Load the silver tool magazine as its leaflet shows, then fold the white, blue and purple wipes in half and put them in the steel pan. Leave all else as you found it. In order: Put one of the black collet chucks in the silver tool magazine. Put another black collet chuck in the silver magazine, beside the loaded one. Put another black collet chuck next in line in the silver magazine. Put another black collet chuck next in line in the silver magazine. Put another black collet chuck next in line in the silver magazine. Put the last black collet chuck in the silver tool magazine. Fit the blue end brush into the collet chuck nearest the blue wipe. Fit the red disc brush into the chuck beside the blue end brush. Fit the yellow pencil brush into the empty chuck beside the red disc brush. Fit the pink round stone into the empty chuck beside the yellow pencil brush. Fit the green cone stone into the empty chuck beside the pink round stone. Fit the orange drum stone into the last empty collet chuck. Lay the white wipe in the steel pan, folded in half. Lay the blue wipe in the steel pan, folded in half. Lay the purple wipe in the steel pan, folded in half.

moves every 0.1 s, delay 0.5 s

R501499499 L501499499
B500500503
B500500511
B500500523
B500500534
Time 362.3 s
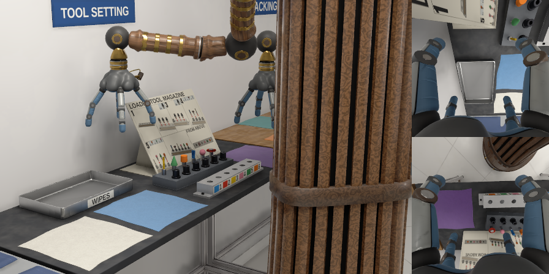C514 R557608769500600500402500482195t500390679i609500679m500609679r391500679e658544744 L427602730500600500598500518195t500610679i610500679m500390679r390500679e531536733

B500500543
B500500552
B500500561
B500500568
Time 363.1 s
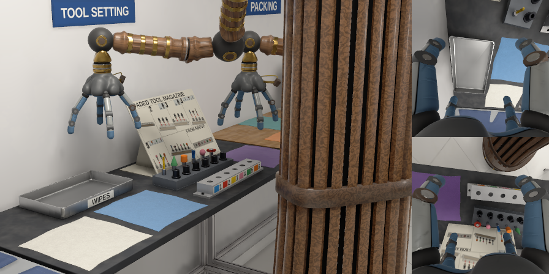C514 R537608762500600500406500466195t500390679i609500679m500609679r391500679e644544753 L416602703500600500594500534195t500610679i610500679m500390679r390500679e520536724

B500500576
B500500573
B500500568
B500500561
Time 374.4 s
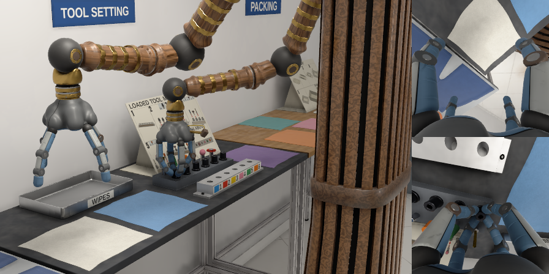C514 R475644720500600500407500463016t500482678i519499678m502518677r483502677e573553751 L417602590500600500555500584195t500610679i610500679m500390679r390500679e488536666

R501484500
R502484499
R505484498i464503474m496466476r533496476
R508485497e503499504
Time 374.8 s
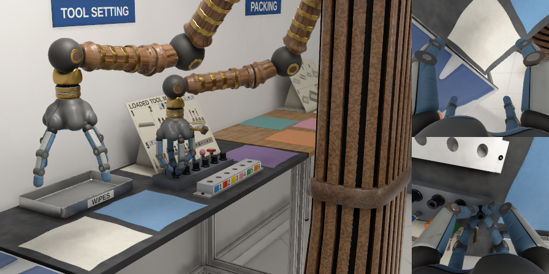C514 R475640720500600500407500463016t500482678i519499678m502518677r483501677e573553752 L417602590500600500555500584195t500610679i610500679m500390679r390500679e488536666

R513490495e508501502
R518495493e512504499
R520498492
R520499492
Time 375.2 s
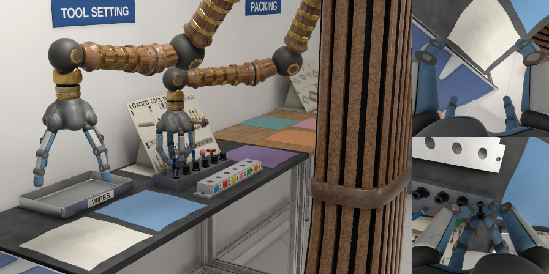C514 R475633720500600500407500463016t500482678i519499678m502518677r483501677e575553753 L417602590500600500555500584195t500610679i610500679m500390679r390500679e488536666

R520500491
R520500492
R520499492
R520499492
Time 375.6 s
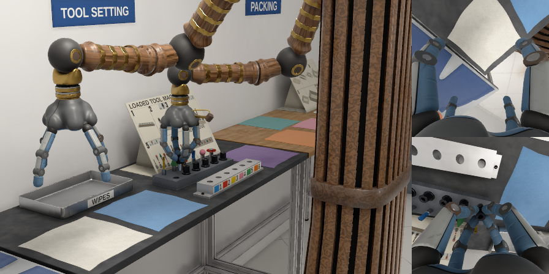C514 R481630717500600500407500463016t500482678i519499678m501518677r483501677e581555752 L417602590500600500555500584195t500610679i610500679m500390679r390500679e488536666

R519499492
R518499493t501524485i464504474m496466476r533495477
R517499493
R516499493
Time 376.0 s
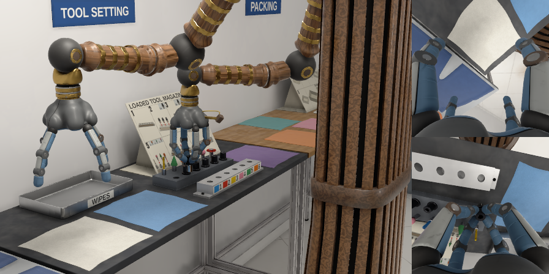C514 R489630713500600500407500463016t500482678i519499678m501518677r483501677e588557750 L417602590500600500555500584195t500610679i610500679m500390679r390500679e488536666

R515500494
R514500495t501524484r534497475
R511502496
R508504497t501524484i466501475m499466476r534499475
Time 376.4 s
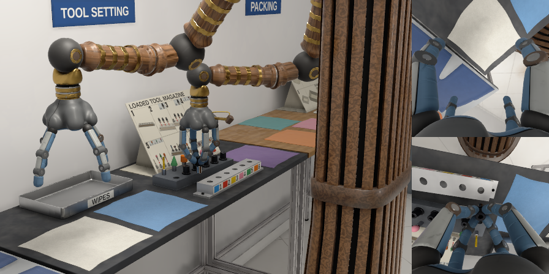C514 R496630710500600500407500463016t500482678i519500678m501518677r482500677e592557751 L417602590500600500555500584195t500610679i610500679m500390679r390500679e488536666

R505505498
R503504499
Ri466499475m501466476r535501475
R501500500
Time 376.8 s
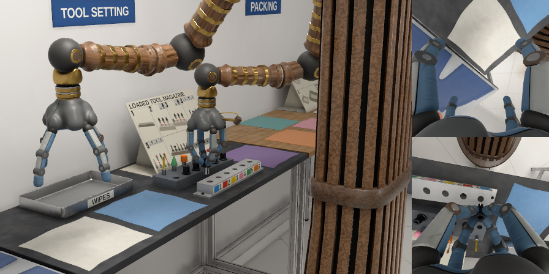C514 R502630707500600500407500463016t500482678i518501678m499518677r482498678e596557753 L417602590500600500555500584195t500610679i610500679m500390679r390500679e488536666

hold
hold
Ri466499475r535502475
R502501500
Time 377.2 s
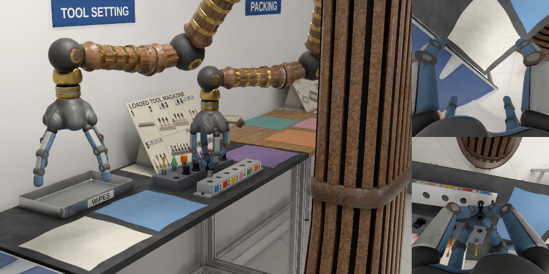C514 R504633706500600500407500463016t500482678i517502677m498518677r482497678e597557754 L417602590500600500555500584195t500610679i610500679m500390679r390500679e488536666

R502504500
R501505500
R501504500
R501504500i466498475r535503475
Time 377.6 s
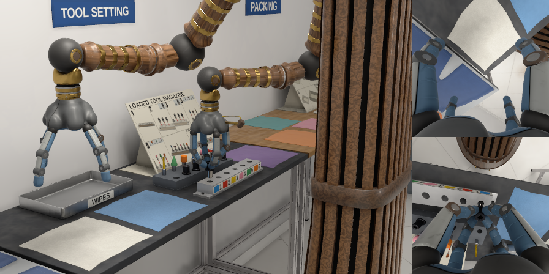C514 R504633706500600500407500463016t500482678i518501677m499518677r482498678e597557754 L417602590500600500555500584195t500610679i610500679m500390679r390500679e488536666

R501505500
R502505499
R502504500
R501504500500500501500
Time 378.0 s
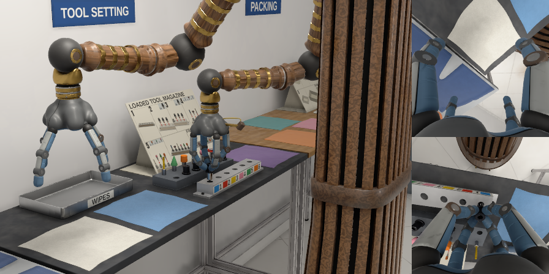C514 R504635706500600500407500463016t500482678i518501677m499518677r482498678e597557753 L417602590500600500555500584195t500610679i610500679m500390679r390500679e488536666

R501504500
R501504500
R501505500
R501505500
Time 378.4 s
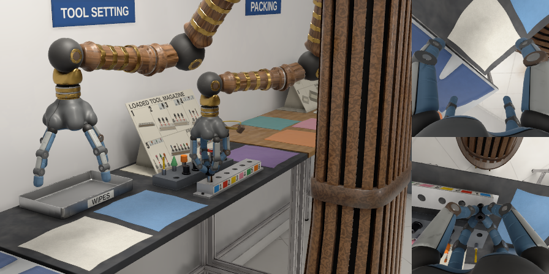C514 R504637706500600500407500463016t500482678i518500677m500518677r482499678e597557753 L417602590500600500555500584195t500610679i610500679m500390679r390500679e488536666

R501504500
R501504500
R501504500t500524485i466498475m500466476r535503474
R501504500
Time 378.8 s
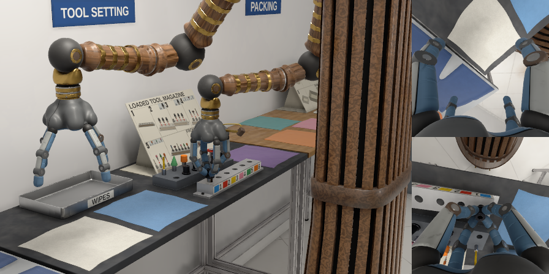C514 R504640706500600500407500463016t500482678i518500677m500518677r482499678e597557753 L418602590500600500555500584195t500610679i610500679m500390679r390500679e488536666

hold
hold
hold
R501501501
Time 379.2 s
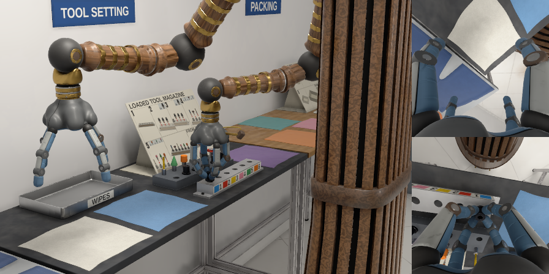C514 R504642706500600500407500463016t500482678i518500678m500518677r482499678e597557753 L417602590500600500555500584195t500610679i610500679m500390679r390500679e488536666

R501502501
R501503501
R501504501
hold
Rm497466476r534502475
R501505501
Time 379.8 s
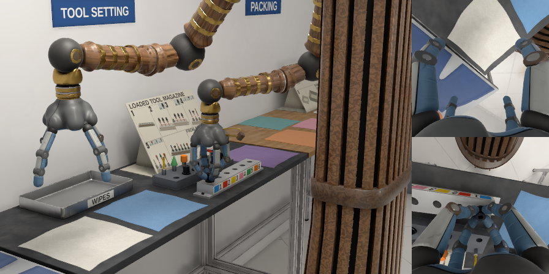C514 R504643706500600500407500463016t500482678i518500678m501518677r482500677e596557752 L418602590500600500555500584195t500610679i610500679m500390679r390500679e488536666

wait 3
R501501500
R501502500
hold
hold
R501502501
hold
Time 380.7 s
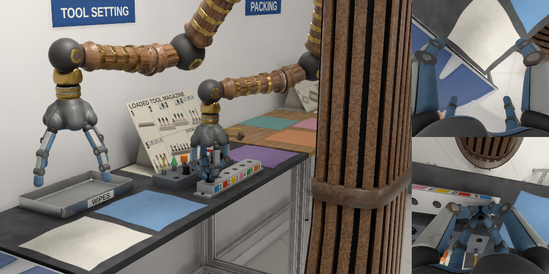C514 R504643706500600500407500463016t500482678i518500678m501518677r482500677e596557752 L418602590500600500555500584195t500610679i610500679m500390679r390500679e488536666

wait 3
R501500501
R501499500
R501498500
R501497500
hold
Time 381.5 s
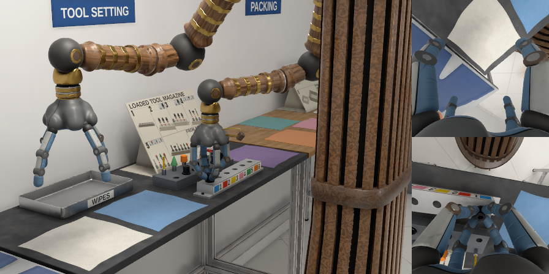C514 R504643706500600500407500463016t500482678i518500678m501518677r482500677e596557752 L418602590500600500555500584195t500610679i610500679m500390679r390500679e488536666

Rt501523485i465500475m496466476
hold
hold
hold
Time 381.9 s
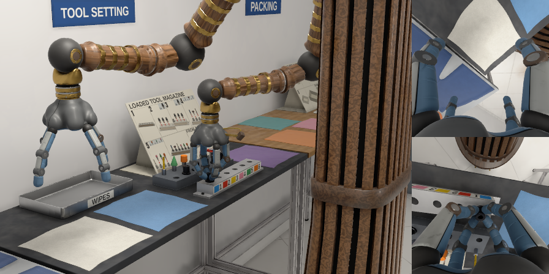C514 R504643706500600500407500463016t500482678i518499678m501518677r482500677e596557753 L417602590500600500555500584195t500610679i610500679m500390679r390500679e488536666

R501500500
R501501500
R501502500
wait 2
R501501500
hold
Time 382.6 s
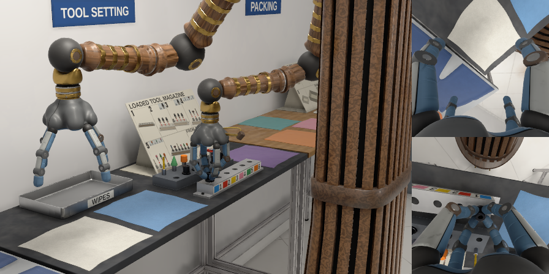C514 R504643706500600500407500463016t500482678i518500678m501518677r482500677e596557753 L417602590500600500555500584195t500610679i610500679m500390679r390500679e488536666

hold
R501499500
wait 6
Rt501523485i465501474m495466476r534501475
Rt501517490i474501483m496475484r525501484
Rt500505497i492500496m499492496r508500496
Rt500499500i501500500m501500500r500501500
Rt500499500i501500500m500501500r499500500
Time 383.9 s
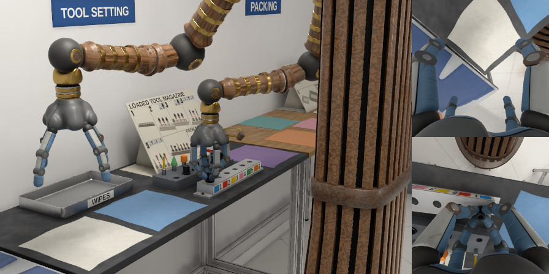C514 R504643706500600500407500463016t500482678i518500678m501518677r482500677e596557753 L417602590500600500555500584195t500610679i610500679m500390679r390500679e488536666

Rt500499500i501500500m500501500r499500500
Rt500498499i501500499m500502499r498500499
Rt500495500i505500500m500505500r494500500
Rt500494500i507500500m499507500r493500500
Rm499505501
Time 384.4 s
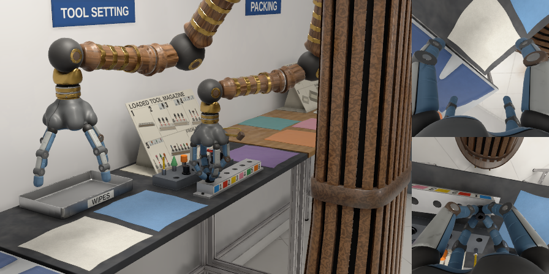C514 R504643706500600500407500463021t500479678i521500678m501521678r480500678e596557753 L417602590500600500555500584195t500610679i610500679m500390679r390500679e488536666

Rt500498501i503500501r497500501
hold
hold
hold
hold
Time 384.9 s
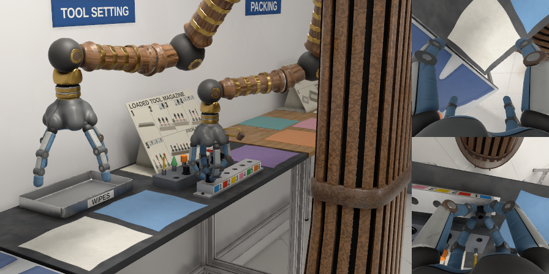C514 R504643706500600500407500463033t500474678i527500678m500526678r474500678e596557753 L417602590500600500555500584195t500610679i610500679m500390679r390500679e488536666

R502497500
R502495500
R501491500
R501487500
R501484501
R499483503
R495486508
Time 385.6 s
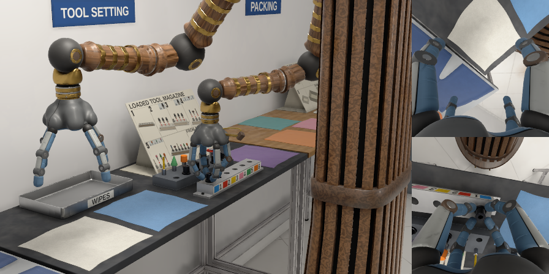C514 R504642706499600500407500463034t500473679i528500679m500527679r472500679e597557753 L417602590500600500555500584195t500610679i610500679m500390679r390500679e488536666

R490491513
R486496517
R485499518
R485500519
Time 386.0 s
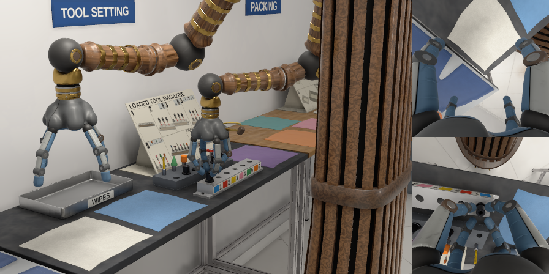C514 R504636707499600500407499463034t500473679i528500679m500527679r472500679e596556754 L417602590500600500555500584195t500610679i610500679m500390679r390500679e488536666

R484499520
R484499520
R484499520500499500500
R484499519
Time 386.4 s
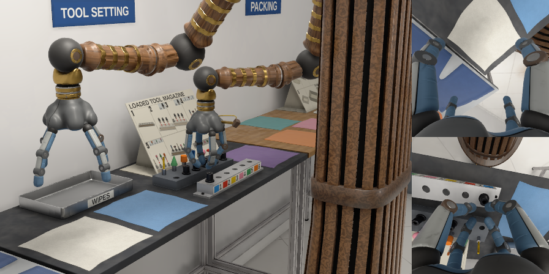C514 R499633712500600500407500463034t500473679i528500679m500527679r472500679e594556755 L418602590500600500555500584195t500610679i610500679m500390679r390500679e488536666

R485500519
R487504517
R489508514
R494513508
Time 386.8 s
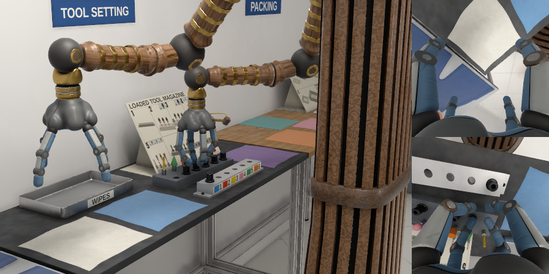C514 R491633721500600500407500463034t500473679i528500679m500527679r472500679e588555757 L417602590500600500555500584195t500610679i610500679m500390679r390500679e488536666

R499516503
R501515500
R502513500
R502510500
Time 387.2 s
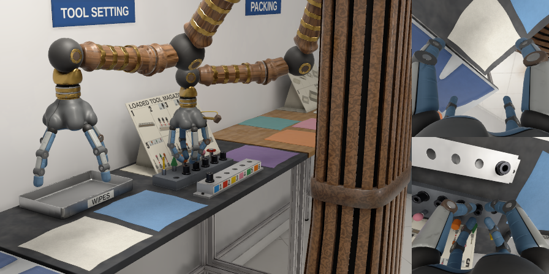C514 R484635729501600500407501462034t500473679i528500679m500527679r472500679e583553758 L417602590500600500555500584195t500610679i610500679m500390679r390500679e488536666

R501507500
R501504500
hold
hold
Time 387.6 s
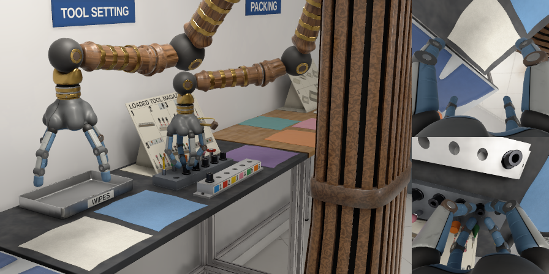C514 R483641731501600500407500462034t500473679i528500679m500527679r472500679e583553757 L418602590500600500555500584195t500610679i610500679m500390679r390500679e488536666

hold
Rt500506500i495500500m500496500r505500500
hold
Rt500506500i494500500m500495500r505500500
